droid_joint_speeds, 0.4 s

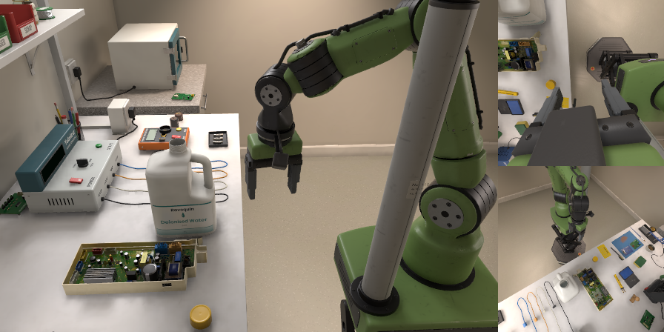R joints -43 18 52 109 33 54 55, 108 335 271, 7 1 -100, 18 -98 1, 76. Torso joints 273. Camera -513 407 727, 84 -3 -54, -4 -100 0

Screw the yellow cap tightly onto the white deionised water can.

[-0.88, 0.60, -0.10, 0.18, 0.50, -1.08, -0.54, 0.19, -0.002]
